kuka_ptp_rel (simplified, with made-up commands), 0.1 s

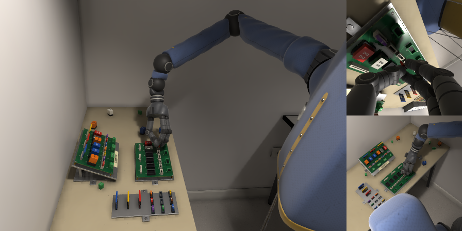R joints 102 50 -121 108 -49 31 -15, 653 -189 77, -27 51 -82, -92 13 38, 0, tips 0 -8 175, 15 10 178, -15 4 176. Torso joints 705. Base. Camera 312 745 748, 25 -84 -47, -94 -32 7

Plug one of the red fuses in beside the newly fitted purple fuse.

PTP_REL {A1 -0.06, A2 0.22, A3 -0.17, A4 -0.38, A5 -0.18, A6 0.20, A7 -0.65}
